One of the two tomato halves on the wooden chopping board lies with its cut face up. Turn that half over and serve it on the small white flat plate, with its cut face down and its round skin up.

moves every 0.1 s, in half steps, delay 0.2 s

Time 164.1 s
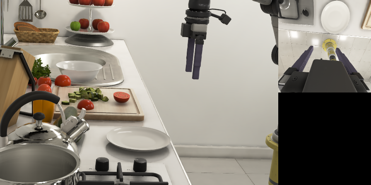C516 R543574572500600500490500599080e606521607

hold
R495504513500500502500
R487510532499498506500
R477516559498496511500
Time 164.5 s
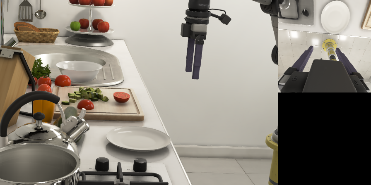C516 R542574573500600500490500599080e606521607

R465522582498494517500
R462526595498494519500
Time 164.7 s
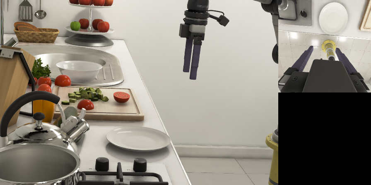C516 R540575577497600500489500599080e607520609

R463528599498494519500
R465526598498494519500
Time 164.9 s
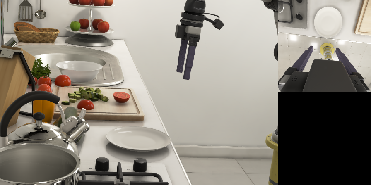C516 R535579590489599498486500599080e611517616

R465526598500494516500
R465526598500494516500
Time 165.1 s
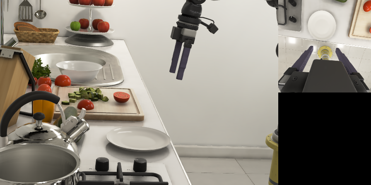C516 R531582600482598497484500599080e614516620

R467526598498494519500
R469526597498494519500
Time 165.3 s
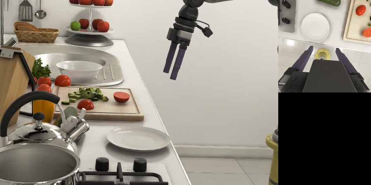C516 R527585611476597495481500598080e614515624

R469526597498494519500
R469526597498494519500
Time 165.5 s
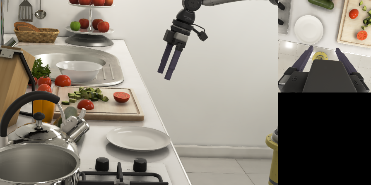C516 R524588622469595494479500598080e615515627

R469528597498492519500
R469530597498492519500
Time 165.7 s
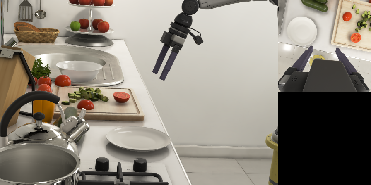C516 R520591633463592492477499597080e614515631

R471532597499494521500
R471532595497494521500
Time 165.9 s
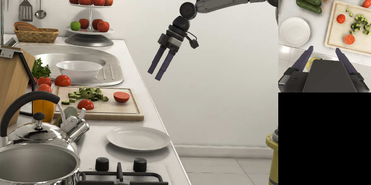C516 R517594644456589489474499596080e612517635

R471534595495492524500
R470538591496490526500
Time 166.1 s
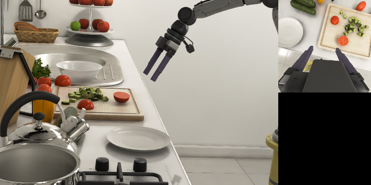C516 R514597654450585487472498596080e610518639

R468544585497490530500
R471544570495490530500
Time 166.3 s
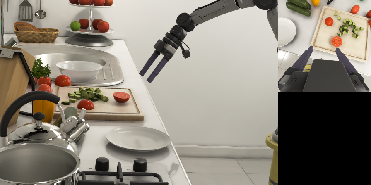C516 R510602664442580483469498595080e606521646

R476540549494490526500
R481532525497492521500
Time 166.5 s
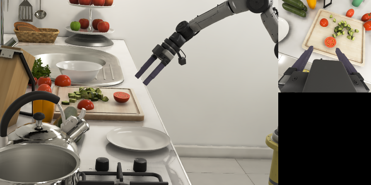C516 R507607673435573479465496594080e602526653

R488524509498496517500
R493512504498498511500
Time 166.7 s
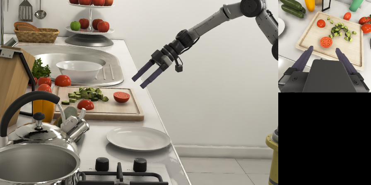C516 R505610675431568476463496593080e601528655

R498504500
hold
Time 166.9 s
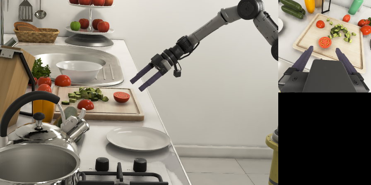C516 R504612676427564474463494593080e599530658

hold
R498502498500500502500
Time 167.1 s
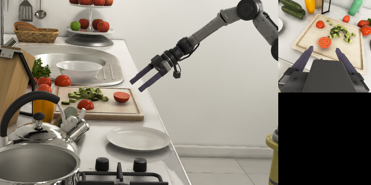C516 R504612676427563474462494592080e599531658

R485518495500498510500
R469534491498496519500
R456542488497496523500e458542522
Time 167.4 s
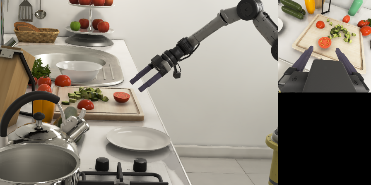C516 R504613676427563474462494592080e599531658

R452540486498496525500
R462530488499498521500
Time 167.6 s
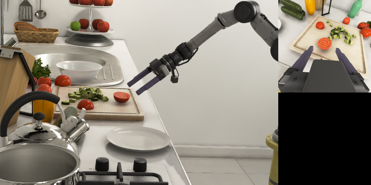C516 R501616675423558473461492592080e596535660

R475516491499498515500
R487506497500500508500
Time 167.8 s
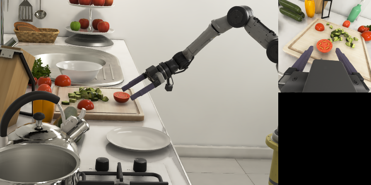C516 R495621674418550471461489591080e591540662

hold
hold
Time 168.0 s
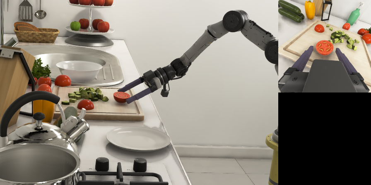C516 R492623673416544470461487591080e588544663

hold
R500500500500500500497
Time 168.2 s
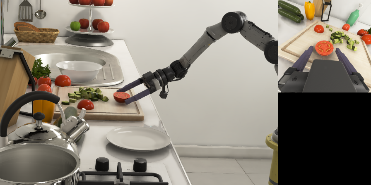C516 R492623673415544470461487591080e588544663

hold
hold
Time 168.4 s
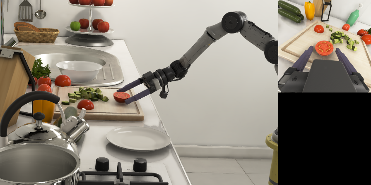C516 R492623673415544470461487591080e588544663

R500500500500500500497
hold
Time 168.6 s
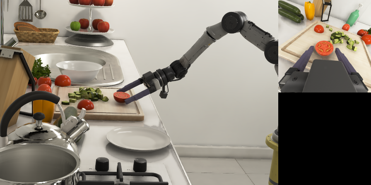C516 R492623673415544470461487591077e588544663

R500500500500500500497
hold
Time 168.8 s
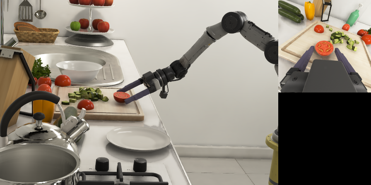C516 R492623673415544470461487591074e588544663

R500500500500500500497
hold
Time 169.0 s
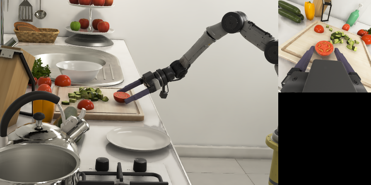C516 R492623673415544470461487591071e588544663

R500500500500500500497
hold
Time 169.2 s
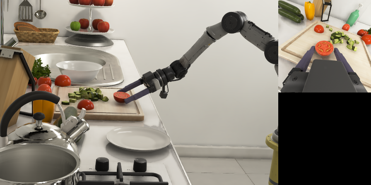C516 R492623673415544470461487591068e588544663

R500500500500500500497
hold
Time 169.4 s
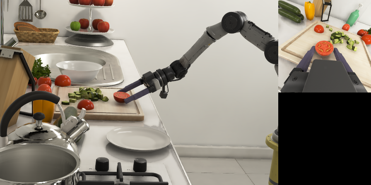C516 R492623673415544470461487591065e588544663

R500500500500500500497
hold
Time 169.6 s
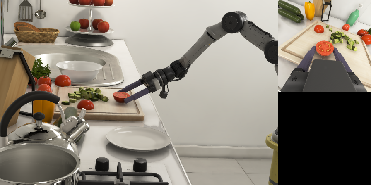C516 R492623673415544470461487591062e588544663

hold
hold
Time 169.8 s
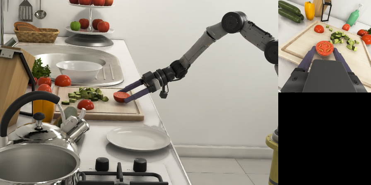C516 R492623672415544470461487591060e588544663

hold
R501482496498500498497
R503464487493502497496
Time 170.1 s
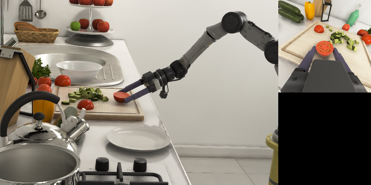C516 R492623672415544470461487591060e588544663

R505452466473512490508
R508450445448522481500
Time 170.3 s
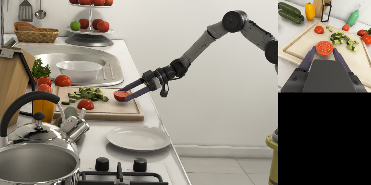C516 R492619671415544470462489592058e590541662

R511452424431530475500
R516460408421534471500
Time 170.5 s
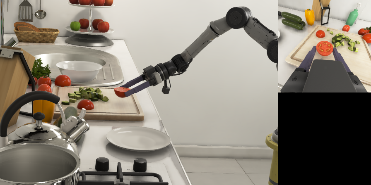C516 R493615667416544469467503594058e591539660

R516466402419534467500
R516474400416534466500
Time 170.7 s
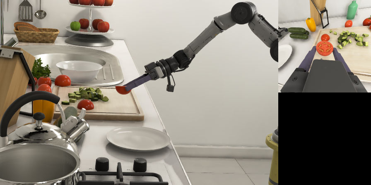C516 R494610658416544468481532593058e593534655

R514478398416534464500
R514484398418532463500
